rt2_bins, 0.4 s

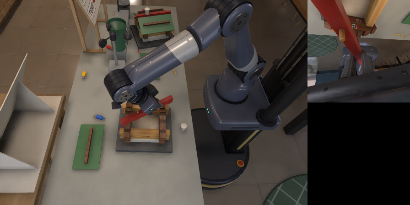R 429 177 231, -51 -30 -81, 49 -87 1, 15. Base. Camera 485 591 839, -6 -57 -82, -100 3 5

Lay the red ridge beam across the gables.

0 129 120 113 128 128 70 255 128 128 128
